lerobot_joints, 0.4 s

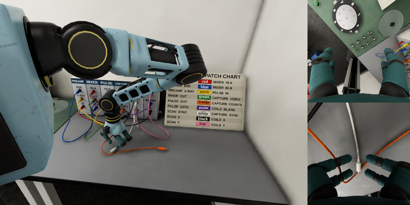R joints -16 82 -30 130 49 -64 -156, 266 -323 24, 1 -3 -100, -89 -46 1, 26, tips 19 -21 110, 19 21 110, -19 21 109, -19 -21 109. L joints 125 16 -124 69 -50 84 -32, 547 106 361, 0 0 -100, 29 -96 0, 112, tips 19 66 131, 19 -66 131, -19 -66 131, -19 66 131. Torso joints 768. Base. Camera -256 -198 520, 76 -44 -48, -49 -87 3
{"right_j1.pos": -15.8, "right_j2.pos": 82.4, "right_j3.pos": -30.0, "right_j4.pos": 130.3, "right_j5.pos": 49.3, "right_j6.pos": -63.6, "right_j7.pos": -155.6, "right_grip.pos": 23, "right_thumb_x.pos": 18.6, "right_thumb_y.pos": -20.8, "right_thumb_z.pos": 109.6, "right_index_x.pos": 18.6, "right_index_y.pos": 21.2, "right_index_z.pos": 109.5, "right_middle_x.pos": -18.6, "right_middle_y.pos": 20.6, "right_middle_z.pos": 109.3, "right_ring_x.pos": -18.6, "right_ring_y.pos": -21.0, "right_ring_z.pos": 109.5, "left_j1.pos": 125.1, "left_j2.pos": 16.0, "left_j3.pos": -124.1, "left_j4.pos": 69.2, "left_j5.pos": -50.3, "left_j6.pos": 83.7, "left_j7.pos": -32.4, "left_grip.pos": 100, "left_thumb_x.pos": 18.6, "left_thumb_y.pos": 66.1, "left_thumb_z.pos": 131.0, "left_index_x.pos": 18.6, "left_index_y.pos": -66.1, "left_index_z.pos": 131.0, "left_middle_x.pos": -18.6, "left_middle_y.pos": -66.1, "left_middle_z.pos": 131.0, "left_ring_x.pos": -18.6, "left_ring_y.pos": 66.1, "left_ring_z.pos": 131.0, "t1.pos": 768.2, "forward.pos": 0.0, "left.pos": 0.0, "turn_left.pos": 0.0}

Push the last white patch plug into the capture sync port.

{"right_j1.pos": -14.4, "right_j2.pos": 77.7, "right_j3.pos": -31.0, "right_j4.pos": 127.3, "right_j5.pos": 47.1, "right_j6.pos": -65.0, "right_j7.pos": -157.8, "right_grip.pos": 23, "right_thumb_x.pos": 18.6, "right_thumb_y.pos": -20.8, "right_thumb_z.pos": 109.7, "right_index_x.pos": 18.6, "right_index_y.pos": 21.2, "right_index_z.pos": 109.6, "right_middle_x.pos": -18.6, "right_middle_y.pos": 20.6, "right_middle_z.pos": 109.3, "right_ring_x.pos": -18.6, "right_ring_y.pos": -20.9, "right_ring_z.pos": 109.6, "left_j1.pos": 125.1, "left_j2.pos": 15.9, "left_j3.pos": -124.1, "left_j4.pos": 69.2, "left_j5.pos": -50.3, "left_j6.pos": 83.7, "left_j7.pos": -32.4, "left_grip.pos": 100, "left_thumb_x.pos": 18.6, "left_thumb_y.pos": 66.1, "left_thumb_z.pos": 131.0, "left_index_x.pos": 18.6, "left_index_y.pos": -66.1, "left_index_z.pos": 131.0, "left_middle_x.pos": -18.6, "left_middle_y.pos": -66.1, "left_middle_z.pos": 131.0, "left_ring_x.pos": -18.6, "left_ring_y.pos": 66.1, "left_ring_z.pos": 131.0, "t1.pos": 768.1, "forward.pos": 0.0, "left.pos": 0.0, "turn_left.pos": 0.0}
